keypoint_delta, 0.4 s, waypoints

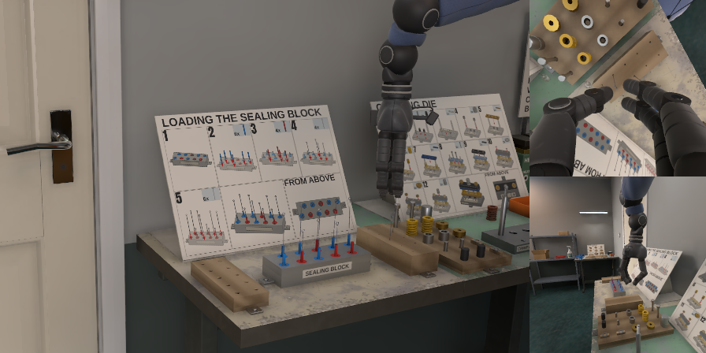R 274 417 1494, 1 99 -11, -27 -10 -96, 13, tips 0 -19 177, 15 17 178, -15 17 178. Base. Camera 559, 1 26 96, 100 -3 0

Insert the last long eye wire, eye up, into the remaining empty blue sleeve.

R500502500500500496502501505t500500500i500501500m500500500 B500500500
